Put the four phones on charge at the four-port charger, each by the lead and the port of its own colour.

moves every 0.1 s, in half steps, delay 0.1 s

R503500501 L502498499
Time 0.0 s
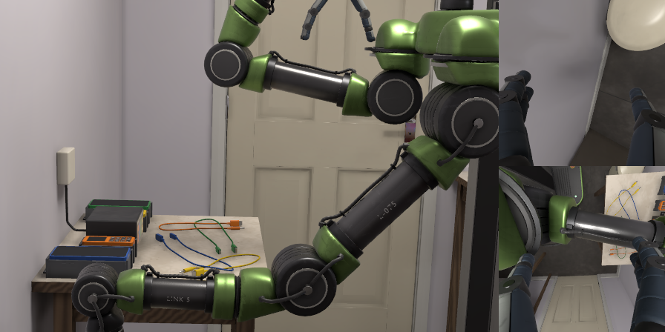C509 R547500690500600500400500493126t500425646i512574647m488574647e488519696 L427665558452588496588548506126t500575645i512426647m488426647e524602565

R503496501 L502496499
R503490501e499494498 L502488499e496486501
R503478498e499484496 L503478501e497476499
R503466498e499472496 L503464501e497462499
R503456498e498462497 L503454501e496452501
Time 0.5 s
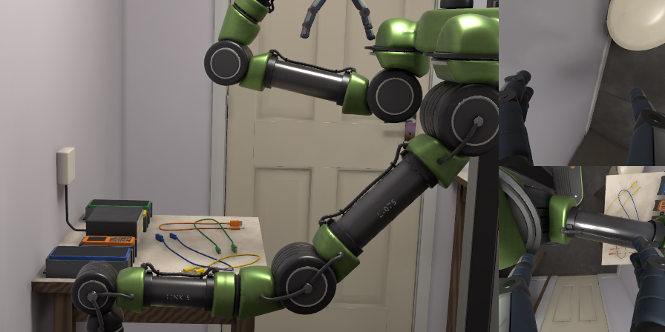C509 R547499690500600500400500493126t500425646i512574647m488574647e488517696 L427663558452588496588548506126t500575645i512426647m488426647e524601565

R504446499e499452498 L502444499e496446501
R503436501e501442497 L502436499e496444501
R503436501e501442497 L502436499e497444499
R503440501e501446497 L503440501e497444499
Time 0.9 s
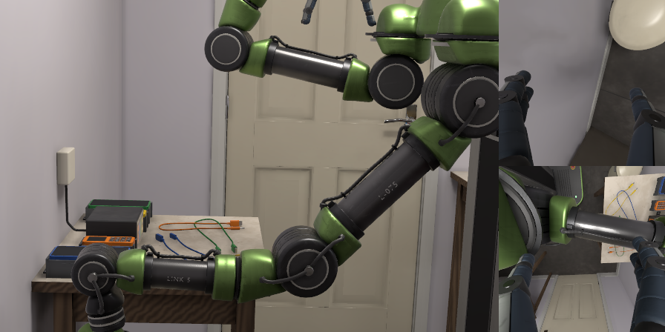C509 R547490690500600500400500493126t500425646i512574647m488574647e488508696 L427655558452588496588548506126t500575645i512426647m488426647e524593565

R503446498e498450497 L503444501e496444501
R503446498e498452497 L503446501e496444501
R503448498e498454497 L502448499e496444501
R503448501e499452498 L502446499e496444501
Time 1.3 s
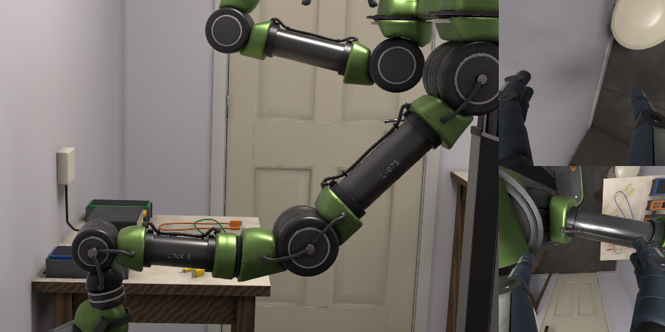C509 R547480690500600500400500493126t500425646i512574647m488574647e489499696 L427645558452588496588548506126t500575645i512426647m488426647e525584565

R503450501e499454498 L502448499e496444501
R503448501e499452498 L503444501e496444501
R504448499e498454497 L503448501e496444501
R504446499e498452497 L503446501e496444501
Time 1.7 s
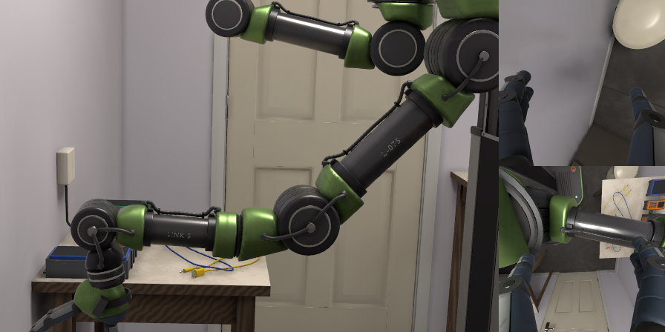C509 R547471690500600500400500493126t500425646i512574647m488574647e489490696 L427636558452588496588548506126t500575645i512426647m488426647e525575565

R504448499e498454497 L502448499e496444501
R502446499e499452498 L502446499e496444501
R502450499e498454497 L502448499e496444501
R503448501e498454497 L502448499e496444501
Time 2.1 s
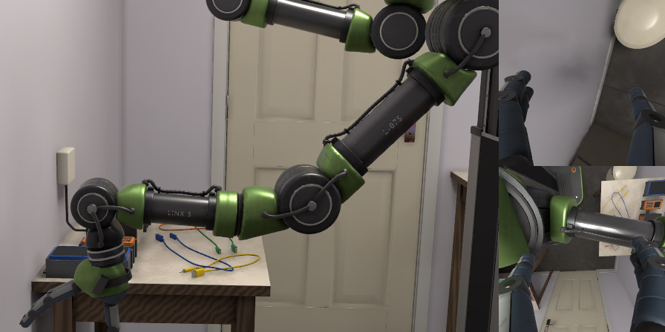C509 R547462690500600500400500493126t500426646i512574647m488574647e489481696 L427627558452588496588548506126t500575645i512426647m488426647e525566565

R504450499e498454497 L503448501e496444501
R504446499e499452498 L503446501e496444501
R504446499e498452497 L503444501e496444501
R504448499e498454497 L503446501e496444501
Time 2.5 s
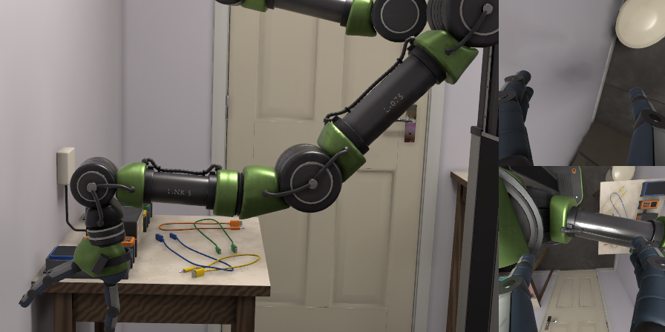C509 R547454690500600500400500493126t500426646i512574647m488574647e489472696 L427618558452588496588548506126t500575645i512426647m488426647e525557565

R504448499e498454497 L502446499e496444501
R503450498e498456497 L502448499e496444501
R502452499t500498499e498458497 L502452499e494444499
R502460499e496464498 L502460499e494444499
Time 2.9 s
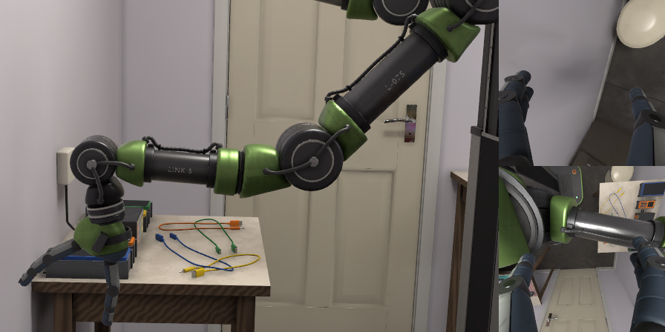C509 R547445690500600500400500493126t500426646i512574647m488574647e489463696 L427609559452588496588548506126t500575645i512426647m488426647e525548566

R503470501e496474498 L503470501e496454501
L504482499
R504492499 L503490501
hold
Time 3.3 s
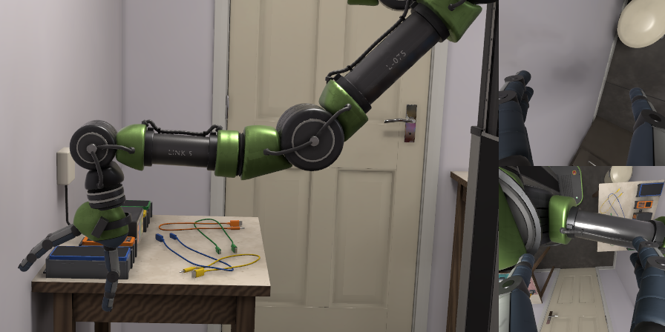C509 R547439690500600500400500493126t500425645i512574647m488574647e488458696 L427604558452588496588548506126t500575645i512426647m488426647e524541566

hold
Rt500499500 L502496499
hold
hold
Rt500499500
hold
hold
Rt500499499
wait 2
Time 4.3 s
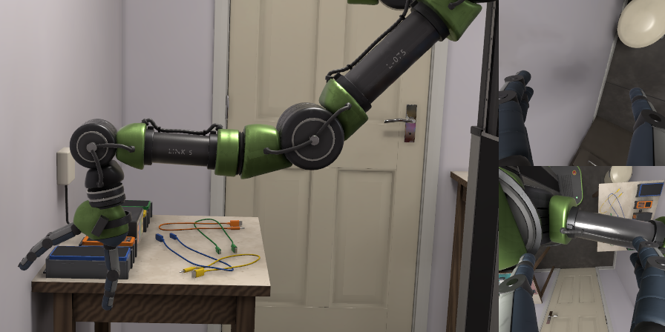C509 R547439690500600500400500493126t500426646i512574647m488574647e488457696 L427604558452588496588548506126t500575645i512426647m488426647e524541565

Rt500499499
hold
hold
Rt500498499
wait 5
R489476502498500482500t500506500i500494500m500494500 L503494491499508503500t500494500i500506500m500506500
R471452507494498463500t500512500i500488500m500488500 L507490481499518506500t500488500i500512500m500512500
